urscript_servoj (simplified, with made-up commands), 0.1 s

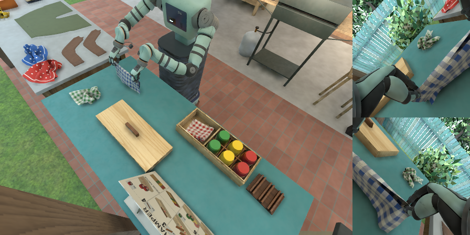R joints 52 32 -36 103 59 -109 86, 566 -119 883, 2 0 -100, 100 0 2, 0, tips 13 35 103, 17 47 105, 3 48 104. L joints 51 24 -32 100 53 -112 83, 569 92 880, 2 0 -100, -100 0 -2, 0, tips 13 -28 105, 17 -41 105, 4 -40 105. Torso joints 219. Base. Camera 1006 773 1646, -45 -33 -83, -68 73 7
right: servoj([0.9084, 0.5641, -0.6208, 1.7993, 1.0216, -1.9017, 1.5017])
right: rq_move(255)
right: set_thumb([0.013, 0.035, 0.103])
right: set_index([0.017, 0.047, 0.105])
right: set_middle([0.003, 0.048, 0.104])
left: servoj([0.8879, 0.4136, -0.5544, 1.7450, 0.9316, -1.9632, 1.4539])
left: rq_move(255)
left: set_thumb([0.013, -0.028, 0.105])
left: set_index([0.017, -0.041, 0.105])
left: set_middle([0.004, -0.040, 0.105])
set_torso([0.219])
set_base([0.000, 0.000, 0.0000])

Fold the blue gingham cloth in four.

right: servoj([0.8564, 0.5861, -0.6545, 1.8711, 0.9613, -1.8765, 1.5371])
right: set_thumb([0.014, 0.041, 0.101])
right: set_index([0.017, 0.042, 0.102])
right: set_middle([0.004, 0.045, 0.103])
left: servoj([0.8325, 0.4283, -0.5847, 1.8142, 0.8754, -1.9434, 1.4778])
left: set_thumb([0.014, -0.042, 0.100])
left: set_index([0.016, -0.032, 0.102])
left: set_middle([0.004, -0.036, 0.103])
